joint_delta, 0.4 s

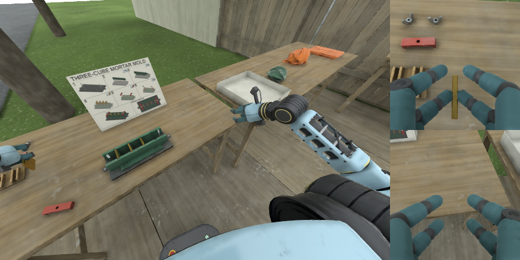R joints -30 58 36 133 58 -61 105, 471 -370 177, 76 11 -64, 14 -99 0, 30, tips 19 -23 131, 19 23 132, -19 23 131, -19 -23 131. L joints 32 57 -19 80 43 -60 113, 622 521 108, 65 22 -73, 31 -95 0, 18, tips 19 18 131, 19 -17 131, -19 -10 129, -19 10 129. Torso joints 703. Base. Camera 125 -28 562, 62 -24 -75, -36 -93 0

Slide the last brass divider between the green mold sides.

R500499501500501500499501i500501500m500501500r500499500 L514441450663401361653499i500501500m500511494r500489494 B500500500
